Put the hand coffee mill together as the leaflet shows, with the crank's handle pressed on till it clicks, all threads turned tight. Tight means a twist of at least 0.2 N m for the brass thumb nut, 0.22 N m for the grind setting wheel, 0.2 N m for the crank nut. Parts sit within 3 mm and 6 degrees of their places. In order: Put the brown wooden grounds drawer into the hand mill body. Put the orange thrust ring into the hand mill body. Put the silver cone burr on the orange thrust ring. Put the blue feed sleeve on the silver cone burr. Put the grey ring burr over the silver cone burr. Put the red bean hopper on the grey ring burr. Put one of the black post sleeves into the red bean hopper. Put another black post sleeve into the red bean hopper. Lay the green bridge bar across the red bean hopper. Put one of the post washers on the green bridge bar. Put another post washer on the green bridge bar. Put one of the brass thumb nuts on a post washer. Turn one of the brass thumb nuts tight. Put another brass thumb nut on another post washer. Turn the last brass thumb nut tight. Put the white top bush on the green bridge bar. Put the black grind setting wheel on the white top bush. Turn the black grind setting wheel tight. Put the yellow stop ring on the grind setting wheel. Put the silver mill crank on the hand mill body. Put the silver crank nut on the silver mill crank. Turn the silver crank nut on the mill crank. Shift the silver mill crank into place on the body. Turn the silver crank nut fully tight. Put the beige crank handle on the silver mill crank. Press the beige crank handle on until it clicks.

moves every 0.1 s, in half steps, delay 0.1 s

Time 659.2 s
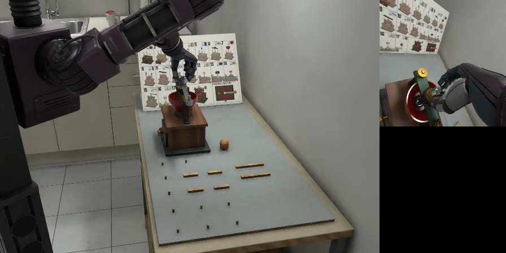C527 R493600534499600499564501577032t513517604i520561605m505561605r492534550l482533545e504529460

R494498502500400500500r500499502l500500501
R495498503501410502500r500500502l500500501e515540470
R498498504501412502500e524572478
R498500501503410500500l500500501e526594489
R497500500503404500500t500505500i500496500m500495500r499500501l500500502e521592512
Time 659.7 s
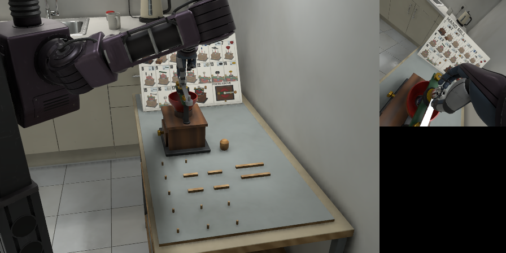C527 R492600534500600499487501599032t513517604i520561605m505562605r492533554l482533548e509539449

R496500501501396502500
R494498502501402502500i500496500
R494498502501432502500t500504500i500496500m500495500
R496498501502486499500t499500500i500496500
R497500500499552498500i500496500m500495500
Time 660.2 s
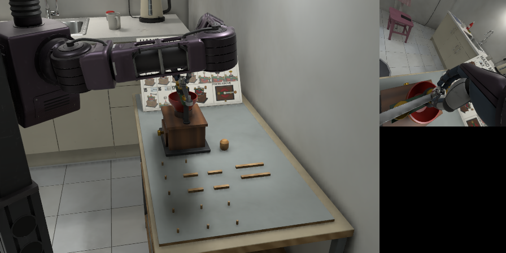C527 R493600534499600500422499563023t513520605i520556605m505555605r491533555l482533550e512555455

R497500500498596497500t499502499i500501500m500499500e495454447
R499500498499608498500t501509498i499499500m500498499
R499500498500602497500t502515497i499496499m500495498r500500498l500500498e488436472
R497500500502598499500t503518495i498492497m500491496l501500498
R496498501502596499500t503516496r500500497e496484505
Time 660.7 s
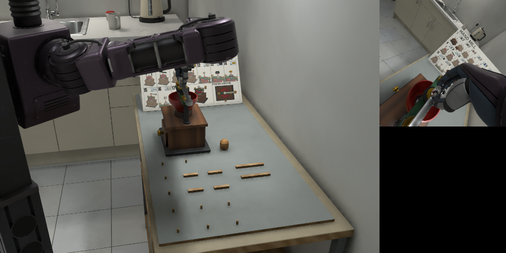C527 R493600534500600499476501597021t512522604i520556605m505555606r491533555l482533550e511546448

R497498502500600500500i499491498m499490496l501500498
R498498501500610500500r500500498
R498498501502620499500r500500498l500500498e483460577
R497498502500626497500e463420601
R497498500500628497500t502516495r500500498l500500498e435394621
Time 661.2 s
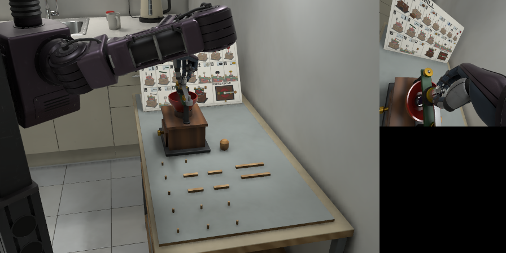C527 R493600534499600500558501582019t513522604i521555605m505554605r492533552l482533546e509541455

R497498500499624498500e413392624
R499496498498614497500t503516495r500501498l500501498e404406611
R500496500498574497500e433444571
hold
Rr500501499l500501499
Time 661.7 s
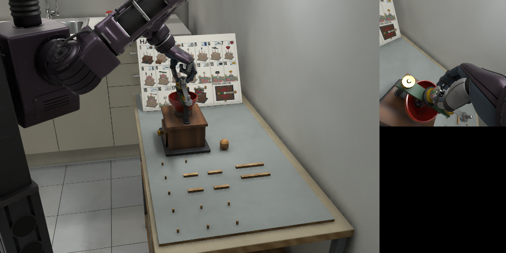C527 R493600534500600500600500504019t512522604i521554605m505554605r492534549l482534544e492519480

hold
R497498500500500500500m500493497
R497498500500502500500t501508498i499497499m500497499
R498498501500504500500t500499500i500501500m500501500r500499501l500499500e489490505
R498498501500478500500t500498500i500502500m500502500e496488488
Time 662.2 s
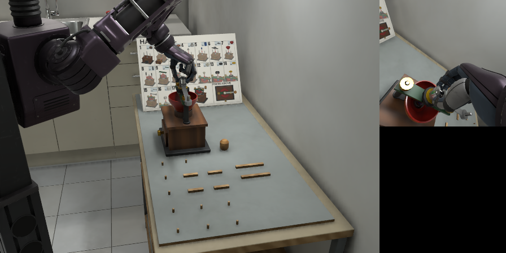C527 R493600534500600500600500501020t513521604i520554605m505554605r492535548l481535543e491519481

R498498501500430500500t500496500i500504500m500504500
R497500500498392501500t500495500i500507500m500508500r500500502l500500501e555522408
R496500498498376501500t500496500m500507500r500499502l501499504e581566382
R497500500501374502500t500499500m501504500r500501504l501499504e583590374
R498500501501374502500t500501500r500500503
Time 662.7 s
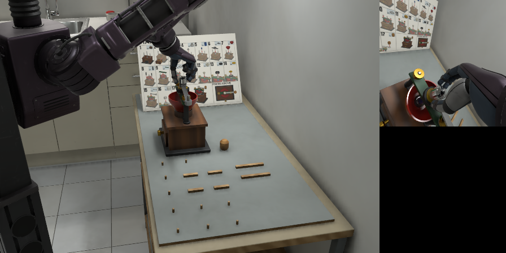C527 R493600534500600499577501564034t513515604i521561605m505562605r492533551l482533546e499522468

R498500501501384502500
R495500503500398500500t500501500r500500502l500500501
R495498503501410502500i499500500r500500502l500500501
R497498502503414500500l500500501e517546476
R498498501503414500500r500500501l500500501e526580482
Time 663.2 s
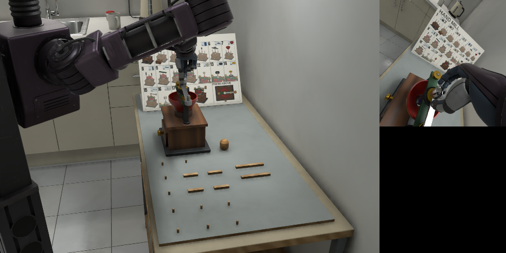C527 R492600534500600499500501600033t513517604i520562605m506562605r492534554l482533548e507533451

R498500501500412500500t500502500i500497500m500497500r500500501l500500502e528600495
R497500500500404500500t500505500i500495500m500495500
R496498501501394502500i500495500m500495500
R494498502503412500500t500504500i500495500m500495500
R494498502501450502500t500504500i500495500m500495500
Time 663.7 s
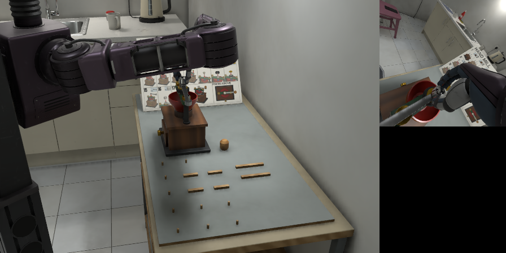C527 R493600534500600500426500568024t513520605i520556605m506557605r492534555l482533550e512553455

R496500501499514498500t499500500i500495500m500495500
R497500500499574498500i500499500m500495500
R499500498500604497500t500508498i500498499m500498499e492444447
R499500498502604499500t502515496i499495498m499495497r500500498l501500498
R499500498499598498500t503519495i499492497m499492496
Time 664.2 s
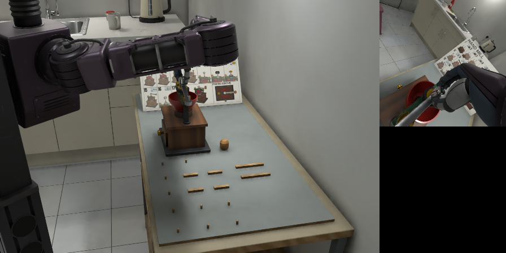C527 R493600534500600499466501594021t512521604i520555605m506555606r492534555l482533550e511545449

R497498500500594500500i499491497r500500497e492470496
R497498500500594500500m500491496l500500498
R498498501502602499500t503515495r500500498
R498498501500614497500r500500498l500500498
R498498501500622497500e482464583
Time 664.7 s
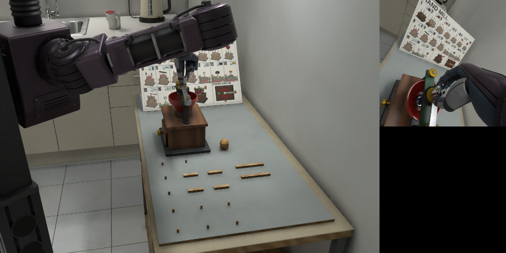C527 R493600534500600499537501593019t513522604i521554605m505554605r492534552l482533547e510540450

R497498500502626499500t502515496r500500498l501501498e456426608
R497496500500626497500e428398621
R497496500499624498500t503516496i498491498r500500498l500500498e405394622
R499496498499602498500e409418600
R499496498499560498500
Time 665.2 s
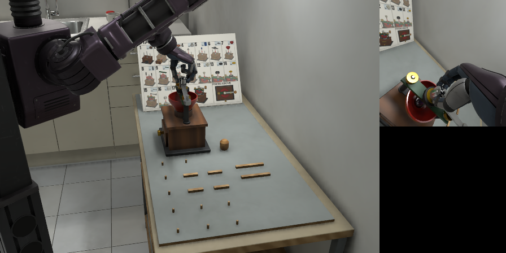C527 R493601534499600500598501519019t513522604i521554605m505554605r492533549l482534544e498524474

R499496498499524498500r500501499l500501499
hold
hold
R498498501500502500500t502514497i498493498m500494498e491492504
R498498501500498500500t501505499i499498499m500498499e490488502
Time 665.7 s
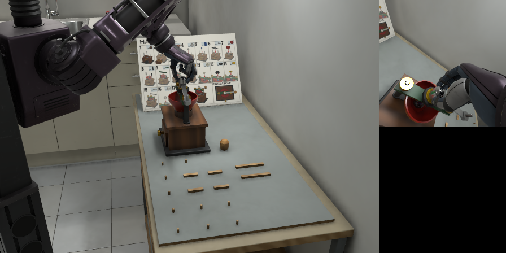C527 R493600534500600500600500501019t513521604i520553605m505553605r492534548l482534543e490519481

R498498501500460500500t500499500i500501500m500501500e506488474
R497498502500412500500t500497500i501503500m500503500e540510431
R496500501498382501500t500496500i500505500m500505500e578550392
R496500498501374502500t499495500i500508500m500507500r500499503l500500502e591584371
R499500498501376502500t499498500i500506500l500499503e574586378
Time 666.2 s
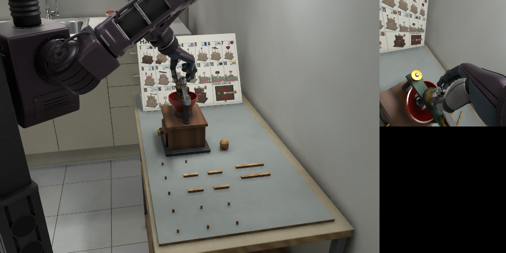C527 R492600534500600499584501554028t513517605i520558605m505558605r492534548l482534543e496520471

R498500501501376502500t499500500i500503500m500503500l501498503e549574395
R497500502500388500500r499501504l500499504
R494500502501400502500t500501500
R497498502501410502500e512536472
R497498502503412500500r500500502l500500501e520564479
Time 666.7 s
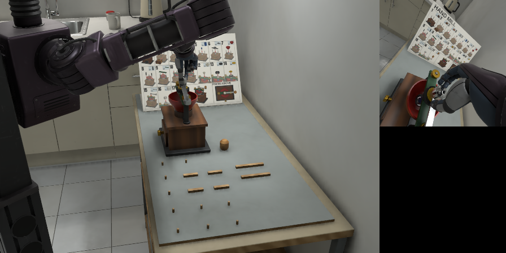C527 R492600534500600499508501600033t513516605i520562605m505562605r491534554l482533549e508535450

R497498502503410500500e524590493
R497500500501404502500t500506500i500494500m500495500l501500501e521592512
R497500500500396500500
R496500501501402502500t500506500i500494500m500495500
R494498502503432500500t500505500i500494500m500495500
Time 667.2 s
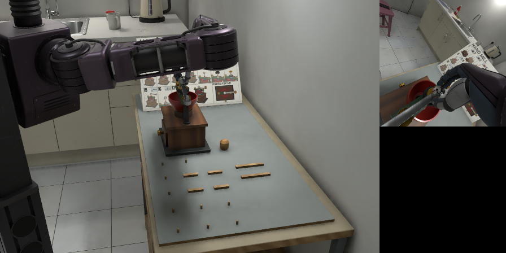C527 R493600534500600499436501577024t513521605i520557606m505558605r492534555l482533550e512552451

R494498502502486499500t500500499i500494500m500495500
R498500501499552498500t499501499i499498500m500495500e499478467
R498500501498596497500t499509498i499497499m500499499
R499500498499608498500t501516497i499495498m500497498r500500498l500500498e491440452
R499498498502602499500t503520495i498491497m499493497
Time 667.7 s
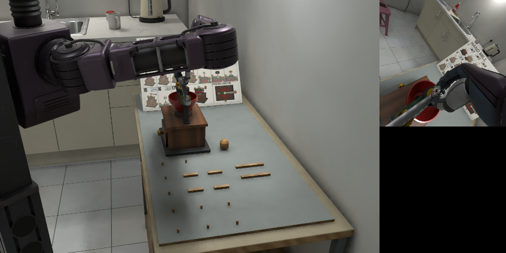C527 R493601534500600499453501588021t512521605i520554606m506555606r492534555l482533550e512551451

R497498500502596499500i498490497m499492497r500500497
R496498501500596500500t504517495l500500498e498490504
R497498502500600500500r500500498
R498498501502610499500r500500498l501500498
R498498501500620497500e484462579
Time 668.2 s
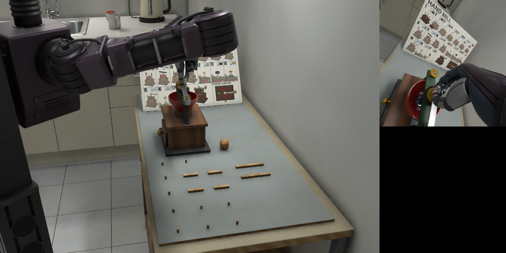C527 R493601534499600499531501595019t512523605i520554606m505555605r492534552l482533547e511544449

R497498502500626497500r500500498l500501498e461420605
R498498501499628498500e435390621
R500496500499624498500t504517495r500500498l500500498e412388622
R500496500499612498500e406408609
R500496500499574496500t505517495r500501498l500501499
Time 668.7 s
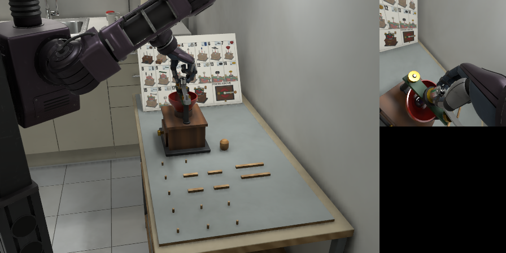C527 R493601534499600500597501525019t512522605i520554606m505554605r492534549l482534544e500526472

R500496500500534497500
hold
hold
Rt503517495m500494497r500501499e493494505
R498496501498504501500t501509498i499495499m500497499r500501500
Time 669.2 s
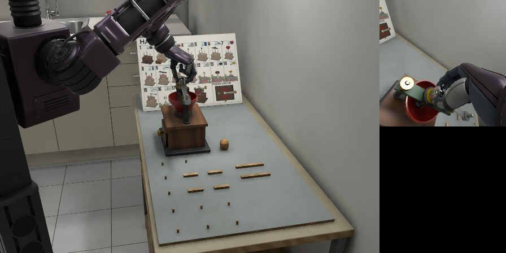C527 R493601534500600501600500502019t513522605i520554606m505553605r492535548l482535543e492520481

R498498501498498501500t499500500i500501500m500501500r500499500e488488504
R498498501498460501500t500498500i500502500m500503500r500499500e504490475
R498498501500412500500t500496500i500505500m500505500
R496500501500382500500t501495500i500508500m500507500r500500502l500500501e569540396
R496502498500374500500t500495499i500506499r500499505e588584378
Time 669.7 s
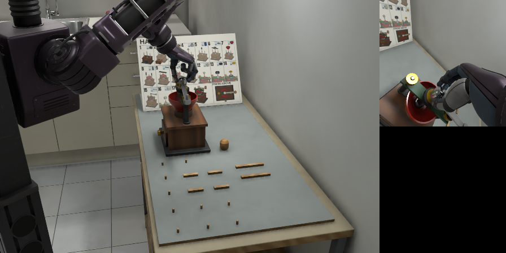C527 R493600534500600500589500545029t513517605i520559606m505559605r492534548l482535543e496520471

R499502498500376500500t500499499l500498504e575590377
R500500500501378502500l500499503
R497498502501388502500t500502500m501500500r500500502
R495498503501402502500r500500502l500500501
R497498502500412500500i500499500r500500503l501499503
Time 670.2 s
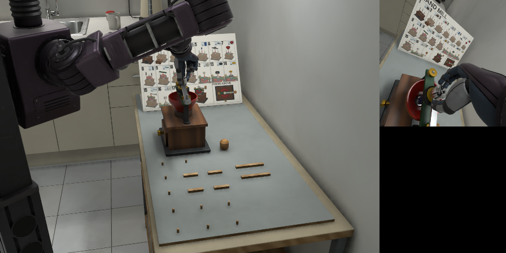C527 R493601534500600499522501597033t513516604i520562605m505562605r492533553l482534547e507532452

R497498502500416500500e521556481
R497498502501414502500e528590488
R498500501501410502500t500504500i500496500m500495500e527602503
R499500498501398502500
R496498501503398500500t499504500i500496500m500495500
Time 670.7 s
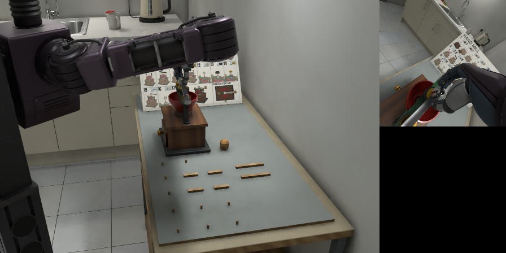C527 R493600534500600499453501588028t513519604i520560605m506559605r492533556l482533550e511546449

R494498502503426500500t499504500i500496500m500495500
R494500502502474499500t499499500m500495500
R497500500499540498500t500499500i500496500m500495500
R497500500499588498500i500496501m500499500e496456452
R499500498499606498500i500496500
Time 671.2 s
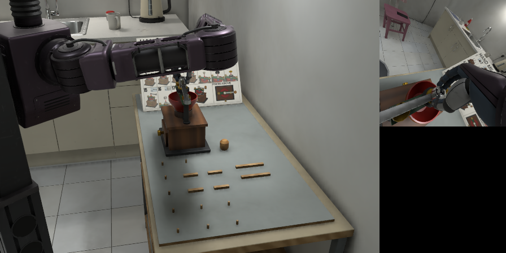C527 R493601534500600499435501576023t512518605i520554605m506554606r492533556l482533550e512553454

R499498498502602499500t501506499i499499499m499496498
R499500498500596500500t501513497i499496498m499492497r500500498l500500498
R500500500502596499500t501518495i498494497m499489495e493472500
R500498500502596499500t501516496i499492498m500489496r500500497
R500498500502606499500t501514496l501500498
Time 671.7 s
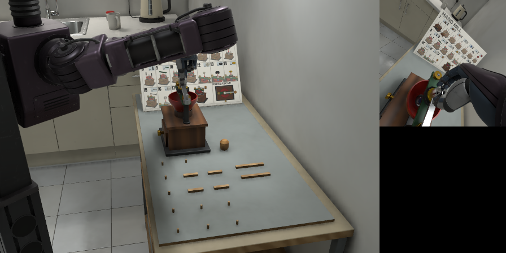C527 R493601534500600499518501598020t513522604i520554605m505554606r492533554l482533548e510541449

R500498500502618499500r500500498
R498498501500626500500i498492497r500500498l501500498e473448597
R497498500499626498500t500514496r500500498l500500498e445410616
R497496500499624498500e416388624
R498496497500618497500t500511498i499496499m499492497r500500498l500500498e403400616
